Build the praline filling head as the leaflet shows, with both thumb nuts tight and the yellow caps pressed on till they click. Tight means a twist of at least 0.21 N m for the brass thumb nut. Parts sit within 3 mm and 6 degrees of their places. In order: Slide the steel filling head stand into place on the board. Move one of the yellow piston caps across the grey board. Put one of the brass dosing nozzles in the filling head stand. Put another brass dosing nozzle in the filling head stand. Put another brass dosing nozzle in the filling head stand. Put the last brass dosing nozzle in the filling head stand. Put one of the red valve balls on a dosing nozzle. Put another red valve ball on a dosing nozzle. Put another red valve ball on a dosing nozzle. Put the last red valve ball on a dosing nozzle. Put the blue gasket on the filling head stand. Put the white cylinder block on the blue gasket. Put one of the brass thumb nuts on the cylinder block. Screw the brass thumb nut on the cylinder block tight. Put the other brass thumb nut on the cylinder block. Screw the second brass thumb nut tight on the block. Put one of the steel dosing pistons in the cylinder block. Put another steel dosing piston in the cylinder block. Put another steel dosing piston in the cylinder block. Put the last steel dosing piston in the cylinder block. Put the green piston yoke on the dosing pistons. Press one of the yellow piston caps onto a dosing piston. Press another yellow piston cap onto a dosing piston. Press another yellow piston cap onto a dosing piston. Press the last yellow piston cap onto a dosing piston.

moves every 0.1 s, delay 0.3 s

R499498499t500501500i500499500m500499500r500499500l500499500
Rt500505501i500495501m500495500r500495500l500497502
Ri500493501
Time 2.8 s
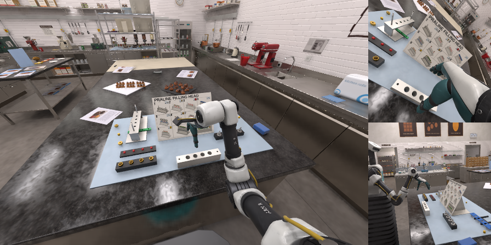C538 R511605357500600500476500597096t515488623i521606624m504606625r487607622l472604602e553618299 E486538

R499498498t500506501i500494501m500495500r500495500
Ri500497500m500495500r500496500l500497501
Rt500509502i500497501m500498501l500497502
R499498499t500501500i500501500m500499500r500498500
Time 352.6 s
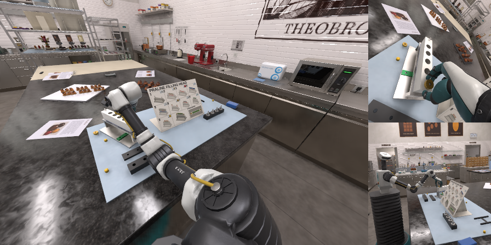C536 R428600391501600500422501563031t515525625i523570625m506570625r490540565l479539558e488599330 E442534

Rt500505500i500495500
R500498498500503500500t500500499i500495500
R500499498500521500500i500495500
R500499498500541500500t500503499i500499500m499499500
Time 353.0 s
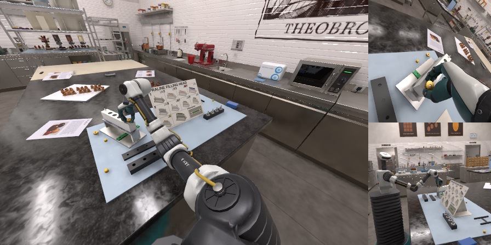C536 R428600391500600500402500521024t515529625i524566625m507570625r490540566l479539559e491594334 E442534

R501498499500553500500t501510498i499497499m499496499r500500499l500500499
R501498499501557500500t501516496i499494498m499493498r500500497l500500497
R501498499501557500500t502520493i498490496m500490496l501500497
R502498500501557499500t503517495i498491497m500491497r500500497
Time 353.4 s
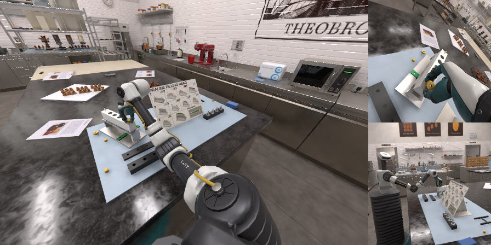C536 R428600391500600499416500554021t515530624i524563626m506570625r490540566l479539559e487600329 E442534

R504498501500558499500t502515495m499487496r500500497l501501498
R505498500500558499500t502515494l500500498
R507498500500557499500t502516495m499485495r500500497l500500498
R508497499500555498500t500513495m499483494l500500498
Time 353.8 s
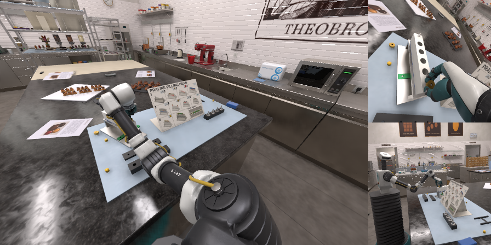C536 R428600391499600500469500595015t515536623i524560625m507571625r490540563l479539556e478601321 E442534

R510497497500542498500t501514495i498496498m499486496r500500497l500501498
R511497496500522498500l500501498
Rr499501498
Ri499498499l500501499
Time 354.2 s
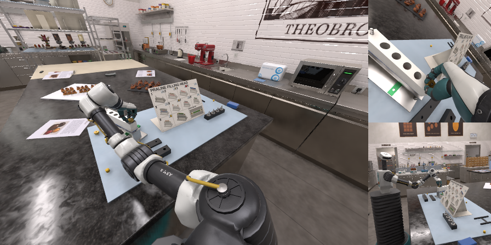C536 R427600391498600500543500590011t516538623i524555624m507573626r491540560l479540554e467590316 E442534

hold
Rm499486496r500501499
Rt499505498i499499500m500494499
R512496495t499500500i499500500m500500499r500499500
